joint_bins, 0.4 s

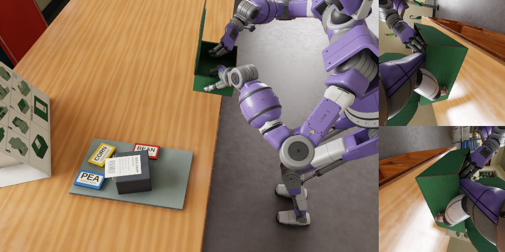R joints 70 52 -39 125 62 -57 -57, 527 -116 901, 73 1 -68, -8 99 -7, 3, tips 16 35 125, 20 54 125, 5 53 125, -11 51 120. L joints 68 49 -37 125 60 -59 -57, 526 102 902, 73 -2 -68, 9 99 6, 3, tips 16 -38 124, 23 -57 126, 5 -55 124, -13 -53 121. Torso joints 350. Base. Camera 464 1087 1737, 9 -68 -73, -99 -15 2

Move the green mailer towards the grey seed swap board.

128 128 128 128 128 128 128 0 128 128 128 128 128 128 128 128 128 128 128 128 128 128 128 127 128 128 128 0 128 128 128 128 128 128 128 128 128 128 128 128 128 130 148 122
